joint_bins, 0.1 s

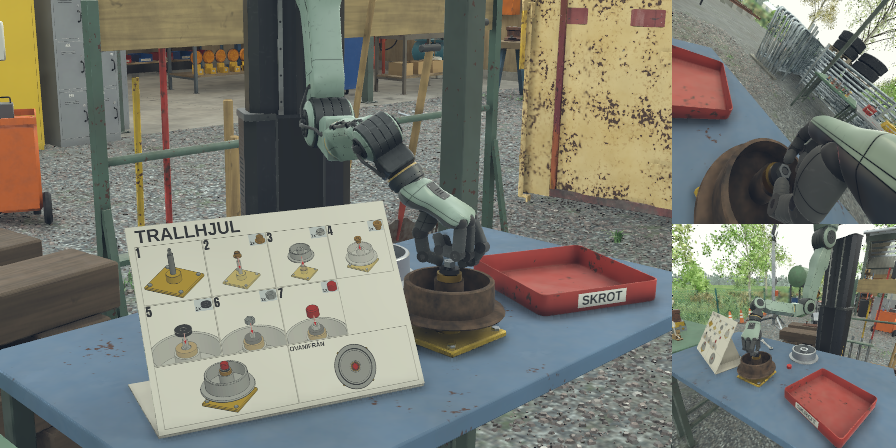R joints 1 9 92 30 -75 -50, 595 100 127, 1 3 -100, 67 74 3, 12, tips 23 34 129, 24 79 130, 8 52 87, -13 48 78. Torso joints 827. Base. Camera 2029 -529 614, -93 27 -25, 28 96 0

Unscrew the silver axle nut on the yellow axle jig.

123 123 135 112 138 157 27 128 128 128 128 128 128 128 128 128 128 128 129 128 128 128 128
